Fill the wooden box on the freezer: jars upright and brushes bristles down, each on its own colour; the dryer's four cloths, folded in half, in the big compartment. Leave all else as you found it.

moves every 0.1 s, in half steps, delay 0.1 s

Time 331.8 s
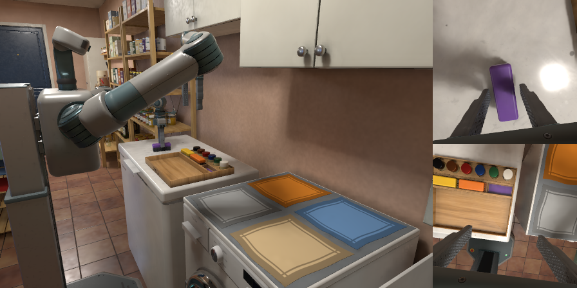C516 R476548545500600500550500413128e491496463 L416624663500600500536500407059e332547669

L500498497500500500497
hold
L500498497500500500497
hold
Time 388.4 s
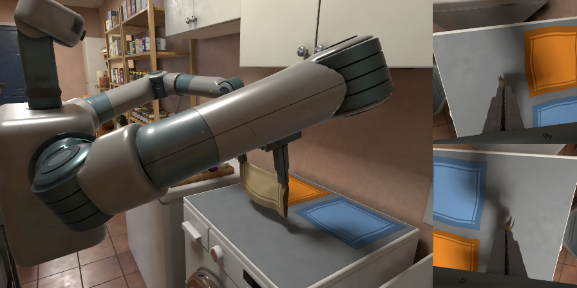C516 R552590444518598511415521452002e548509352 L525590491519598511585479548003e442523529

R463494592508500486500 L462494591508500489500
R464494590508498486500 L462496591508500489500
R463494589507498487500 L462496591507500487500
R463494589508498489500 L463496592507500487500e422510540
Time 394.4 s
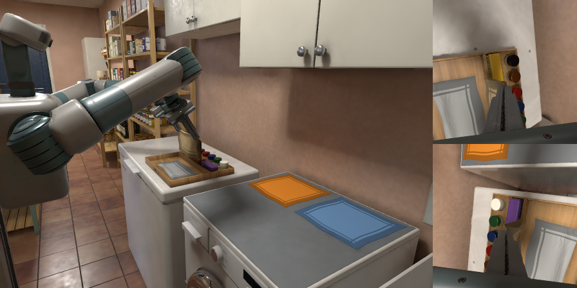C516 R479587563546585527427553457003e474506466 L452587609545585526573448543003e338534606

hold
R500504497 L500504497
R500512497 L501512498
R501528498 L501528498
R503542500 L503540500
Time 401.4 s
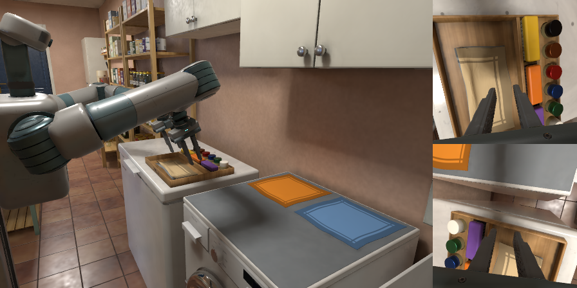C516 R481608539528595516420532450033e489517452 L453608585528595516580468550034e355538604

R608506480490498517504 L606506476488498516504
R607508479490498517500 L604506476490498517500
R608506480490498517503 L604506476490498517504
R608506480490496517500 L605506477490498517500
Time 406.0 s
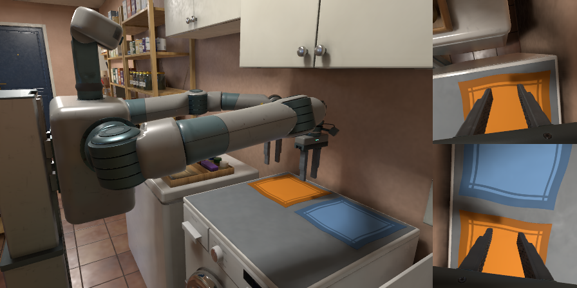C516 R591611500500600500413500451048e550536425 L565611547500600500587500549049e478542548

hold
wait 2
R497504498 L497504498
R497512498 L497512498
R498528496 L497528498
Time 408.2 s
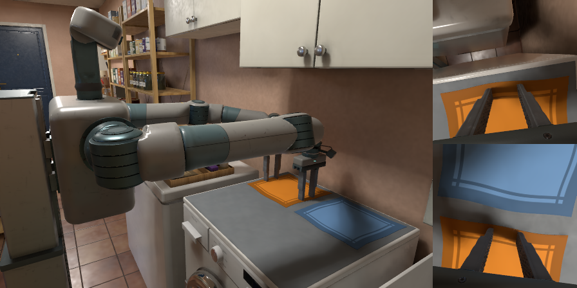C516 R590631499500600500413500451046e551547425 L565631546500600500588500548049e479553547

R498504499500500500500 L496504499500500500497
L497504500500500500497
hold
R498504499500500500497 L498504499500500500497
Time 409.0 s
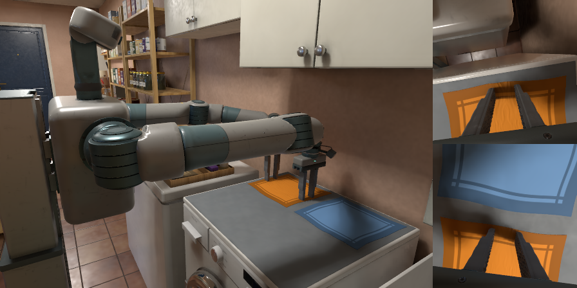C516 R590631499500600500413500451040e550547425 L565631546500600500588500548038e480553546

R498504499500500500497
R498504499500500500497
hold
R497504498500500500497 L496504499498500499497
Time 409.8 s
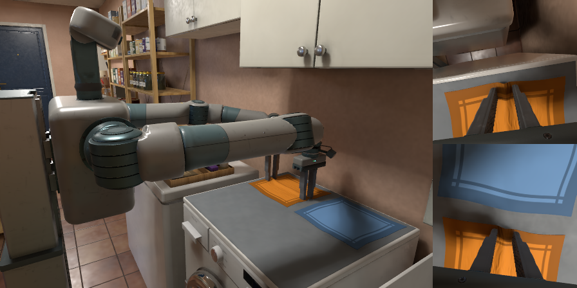C516 R590631499500600500413500451030e550547425 L565631546500600500587500548030e479553547

R498504499500500500497 L498504499500500500497
R498504499500500500497 L498504499500500500497
R498504499500500500497 L498504499500500500497
hold
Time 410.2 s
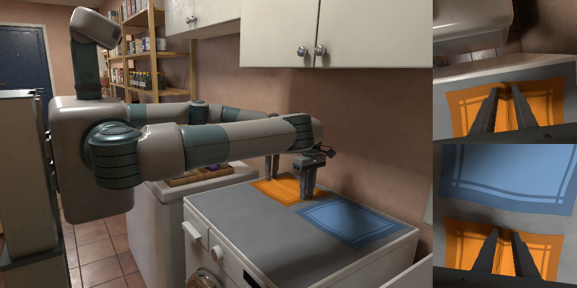C516 R590631499500600500413500451024e550547425 L565631546500600500587500548026e479553547

hold
hold
R498504499500500500497 L496504499500500500497
L496504499500500500497
R497504498500500500497 L496504499500500500497
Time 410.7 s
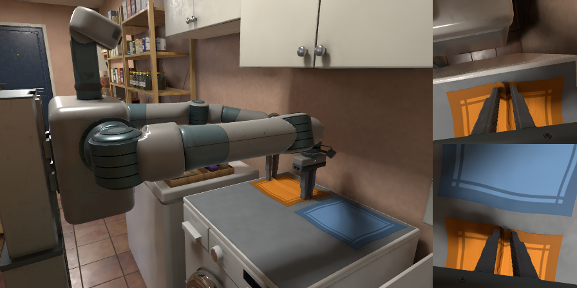C516 R591631499500600500413500451022e550547425 L565631546500600500587500548022e480553546

hold
hold
hold
R497504498500500500497 L498504499500500500497
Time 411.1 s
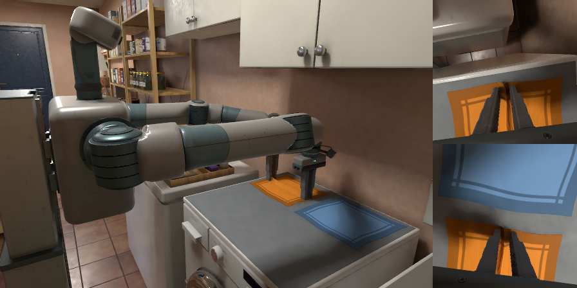C516 R590631499500600500413500451019e551547425 L565631546500600500587500548019e479553547

R498504499500500500497 L498504499500500500497
R498504499500500500497 L498504499500500500497
hold
hold
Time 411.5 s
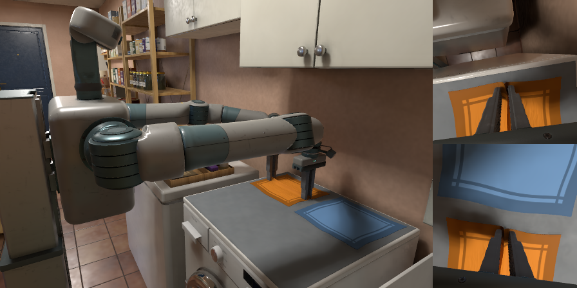C516 R590631499500600500413500451014e551547425 L565631546500600500587500548014e480553547

R498504499500500500497 L497504500500500500497
R498504499500500500497 L497504500500500500497
R498504499500500500497 L496504499500500500497
hold
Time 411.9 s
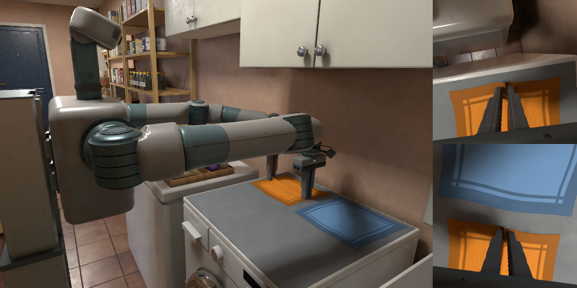C516 R590631499500600500413500451010e550547425 L565631546500600500587500548007e480553546

hold
hold
R497504498500500500497 L498504499500500500497
hold
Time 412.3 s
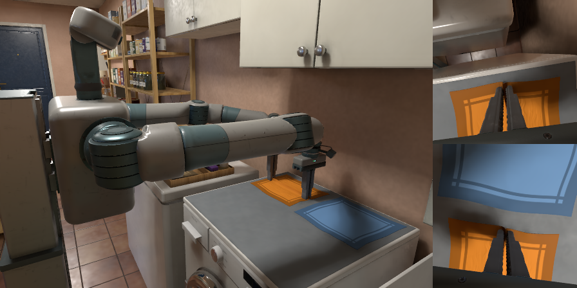C516 R590631499500600500413500451002e550547425 L565631546500600500587499548003e479553547

hold
hold
hold
R498504499500500500506
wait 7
R497498498 L496498499
R497490498501500498500 L496490499500500497500
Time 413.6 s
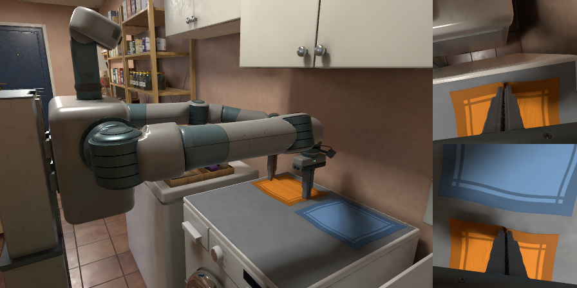C516 R590631499500600500413500451003e550547425 L565631546500600500587500548003e480553546

R498474499504500495500 L496474499501500496500
R497454498505502494500 L497456498503500492500
R495440496507500490500 L495440496505500489500
R494434495509500487500 L494434495509500484500
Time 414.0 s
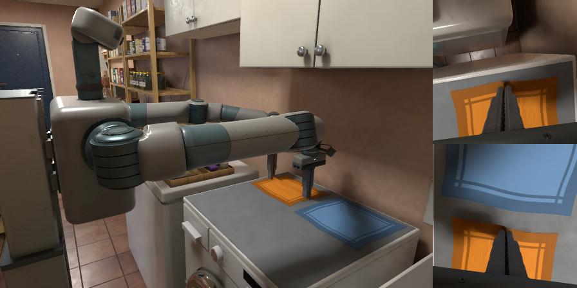C516 R591629499502600501413502451003e551545423 L565629546502600501587498548003e478551549

R494432495511500481500 L492434497511500481500
R494430495514500478500 L492432497512500477500
R491428496514500473500 L491430496513500475500
R489428495514500473500e504438451 L489428495514500473500
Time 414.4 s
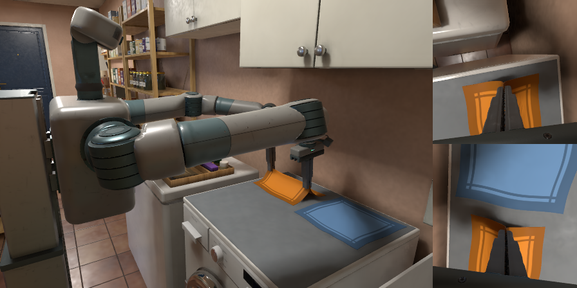C516 R590618499511599507413513452003e554536415 L564619546512599507587487548003e472544556

R486426495516500472500 L486428495514500473500
R484428498516500475500 L484428498514500473500
R475430507515502476500 L477430508513500475500
R464436519512502479500 L467436518512502477500
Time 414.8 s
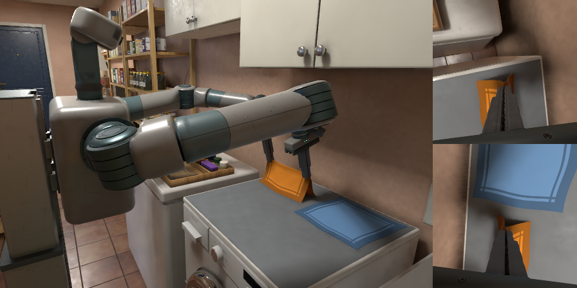C516 R589607498527595515417531454003e554525406 L563607545526595515583470546003e464537563

R449448532510502483500 L454446533510502483500
R438458544507502487500 L443458545507502487500
R432468552504502491500 L436466555504502491500e425486549
R430470556503502492500 L433472558503502492500e424488546
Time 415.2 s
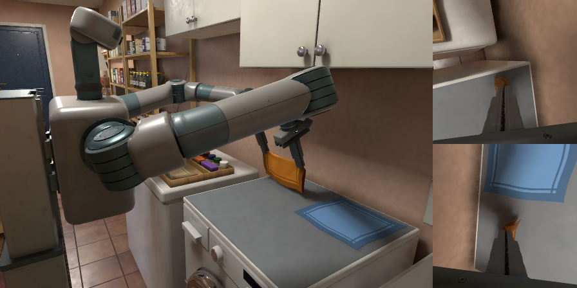C516 R582598503536591521420542457003e552518405 L556598550537591520580458543003e454532570

R429474557502502494500 L433474558502504494500
R427472556502502494500 L433472558502504494500
R429472554502502494500e468478565 L433474558
R429472554504504495500e465478566 L433474558504502495500
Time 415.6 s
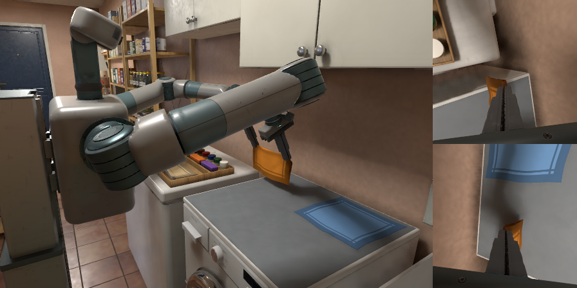C516 R571594512540589521421545459003e548514414 L546594559541589521579454541003e440530578

R430474556504504495500 L433474558504502495500
R430474556504502495500 L433472558504502495500
R430474556503502492500 L433472558502502494500
R429474554503502492500 L432474557504504495500e415502525
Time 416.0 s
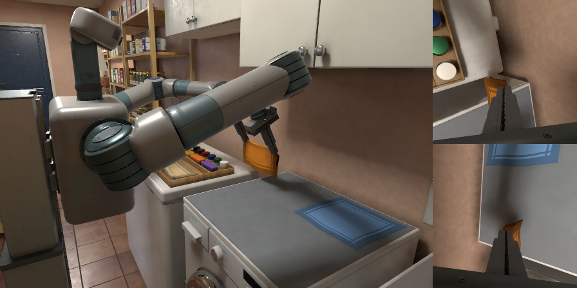C516 R560590521543588522422548461003e542510424 L536590569544587522578451540003e426530584

R429474554 L432474557504504495500e415502522
R432474552504502495500 L436474555504502495500e420504519
R445478542504502495500 L448478544e432508515
R459484529 L462484532502500497500e454506509
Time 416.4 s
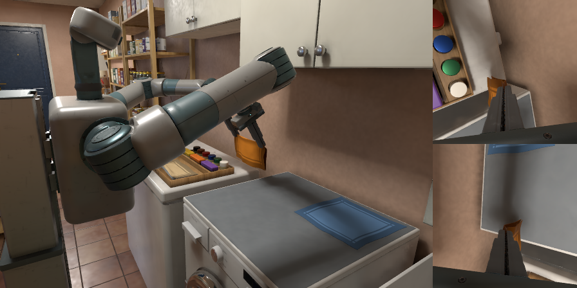C516 R549586530546586522423551462003e536508434 L525586579547586522577449538003e412531588

R477490515 L478490516
hold
hold
hold
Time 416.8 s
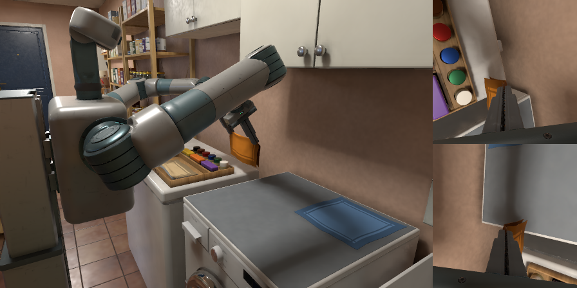C516 R543584535548585523423553463003e532506439 L520584583548585523576447537003e406531589

hold
hold
R501498496
hold
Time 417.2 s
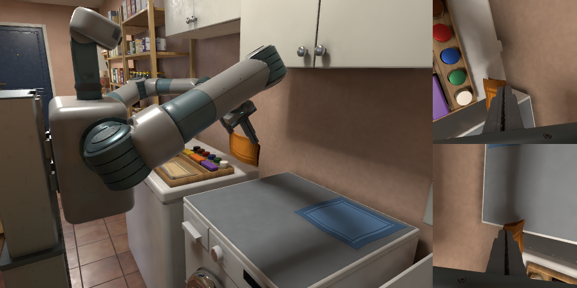C516 R543584535547585523423553463003e532506439 L520584583548585523576447537003e406531589

hold
R501498496
hold
L500498497
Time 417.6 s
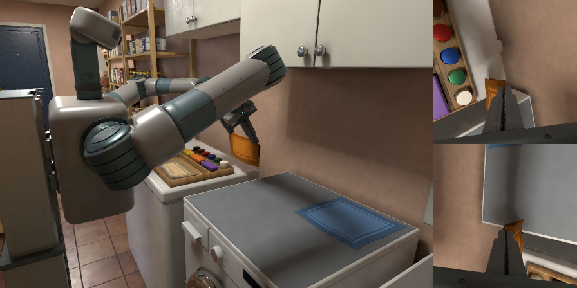C516 R544584535547585523423553463003e532506438 L520584583548585523576447537003e406531589

hold
hold
hold
L500496497
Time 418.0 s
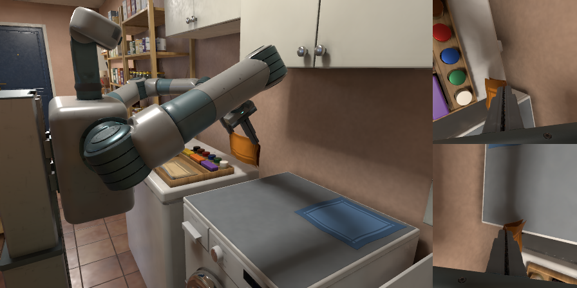C516 R544584534547585523423553463003e532506438 L520584583548585523576447537003e406531589

hold
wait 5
B497504501
B490513503
B481523506
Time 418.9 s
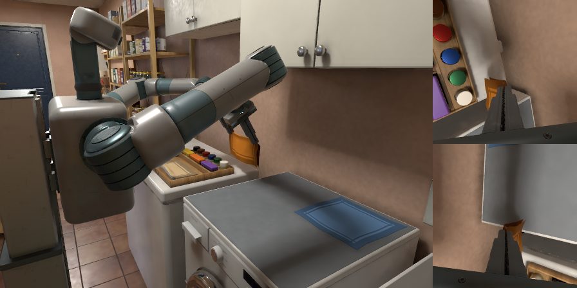C516 R543584535547585523423552463003e532506439 L519584583547585523577447537003e405531589

R489494502500502497500 B472532508
B466540510
B462545511
B461547512
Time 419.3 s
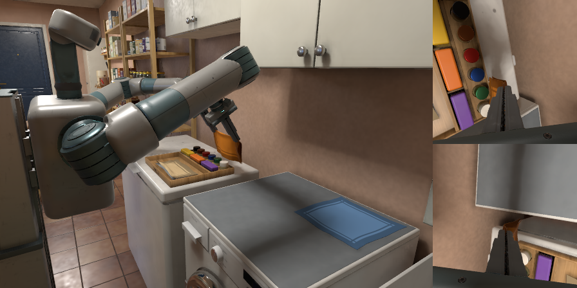C516 R520584545547585524424553461003e515506448 L496584593547585524575447539003e385531595

B461546512
B463544512
B466539511
B472533509
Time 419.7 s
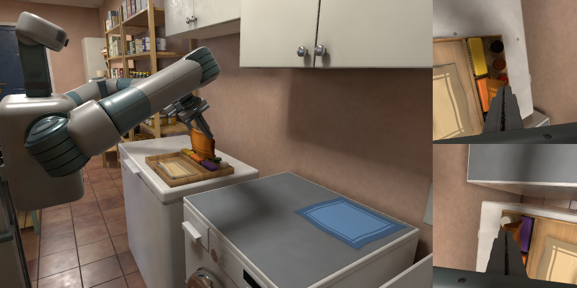C516 R492584558547585525426553459003e489506460 L465584605546585526574447542003e354531603

B480524506
B489514504
hold
hold
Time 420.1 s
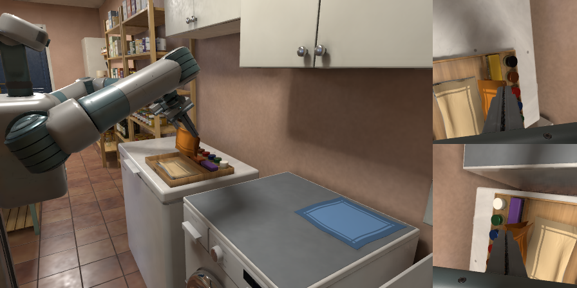C516 R478584563546585526427553458003e475507466 L450584610546585526573447543003e338531606

hold
hold
hold
hold
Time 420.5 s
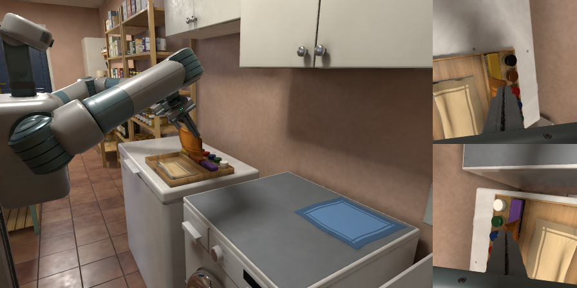C516 R479584563546585526426553458003e475506466 L452584609546585527573447543003e337531606

hold
hold
hold
L500498497
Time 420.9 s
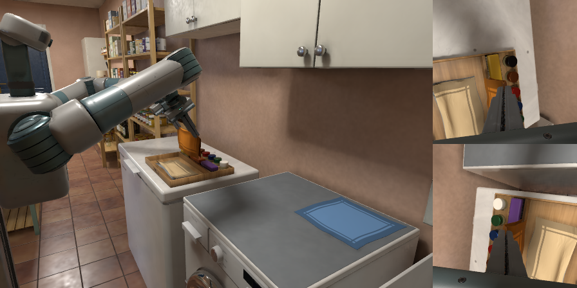C516 R479584563546585526426553458003e475506467 L452584609546585526573447543003e337531606

hold
hold
hold
hold
